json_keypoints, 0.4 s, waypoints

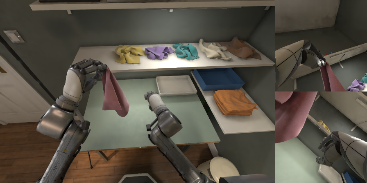R 530 -94 1053, 56 8 -83, 80 24 56, 30, tips 15 28 134, 25 74 135, 6 73 135, -11 74 131. L 481 106 1350, 82 -56 -15, -12 9 -99, 0, tips 17 -42 136, 25 -57 136, 6 -55 137, -11 -52 132. Base. Camera 130 -4 1623, 65 -4 -76, -6 -100 0
{"right": {"points": [463.4, -103.4, 1152.0, 510.2, -99.7, 1038.7, 550.1, -87.9, 1066.7], "thumb": [14.8, 27.5, 134.0], "index": [24.9, 74.2, 135.0], "middle": [6.4, 73.4, 134.8], "ring": [-11.4, 74.5, 131.1]}, "left": {"points": [383.1, 173.3, 1367.3, 479.7, 106.8, 1340.0, 482.1, 105.1, 1359.8], "thumb": [17.0, -42.4, 135.7], "index": [24.9, -57.0, 136.4], "middle": [6.5, -55.4, 137.1], "ring": [-11.5, -51.5, 131.5]}, "base": [0.0, 0.0, 0.000]}

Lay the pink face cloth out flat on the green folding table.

{"right": {"points": [466.9, -123.2, 1160.6, 501.6, -97.2, 1046.5, 539.8, -89.4, 1068.7], "thumb": [14.9, 31.7, 133.3], "index": [24.8, 71.1, 135.0], "middle": [6.4, 71.6, 134.8], "ring": [-11.4, 72.7, 131.1]}, "left": {"points": [383.2, 173.1, 1367.3, 479.8, 106.7, 1340.1, 482.2, 105.0, 1359.8], "thumb": [19.0, -59.0, 130.3], "index": [23.0, -48.3, 132.8], "middle": [6.0, -48.3, 133.6], "ring": [-11.5, -52.0, 131.5]}, "base": [-0.1, 0.1, 0.001]}
